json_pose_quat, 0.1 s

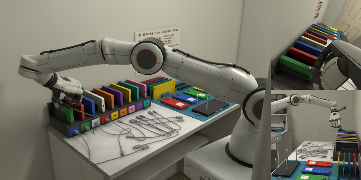R 710 375 129, 30 -5 -95, 13 -99 9, 0, tips 24 52 155, 26 79 156, 9 64 89, -14 61 80, -31 59 72. Base. Camera -317 684 572, 79 -51 -34, -55 -84 -2
{"arm": {"position": [0.710, 0.375, 0.129], "rotation": [0.034, 0.986, 0.069, 0.149], "gripper": 0.000, "thumb": [0.024, 0.052, 0.155], "index": [0.026, 0.079, 0.156], "middle": [0.009, 0.064, 0.089], "ring": [-0.014, 0.061, 0.080], "little": [-0.031, 0.059, 0.072]}, "base": [0.000, 0.000, 0.000]}

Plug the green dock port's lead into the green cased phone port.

{"arm": {"position": [0.710, 0.374, 0.124], "thumb": [0.025, 0.058, 0.152], "index": [0.026, 0.076, 0.156], "little": [-0.031, 0.059, 0.073]}}
